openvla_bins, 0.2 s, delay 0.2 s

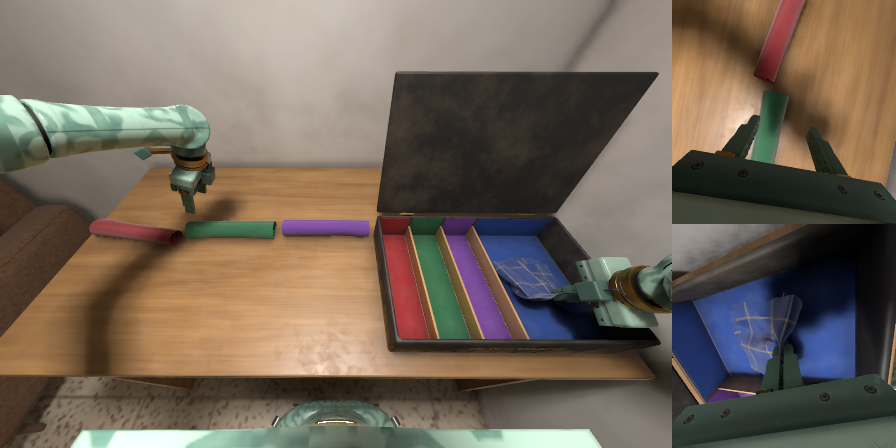R 479 151 476, 1 36 93, 0 93 -36, 2. L -369 -67 591, -35 60 72, 1 -77 64, 66. Base. Head 0 50. Camera 530, 0 -64 -77

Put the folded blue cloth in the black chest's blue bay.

128 137 131 119 128 128 0 128 128 128 128 128 128 152 128 128 128 128 128
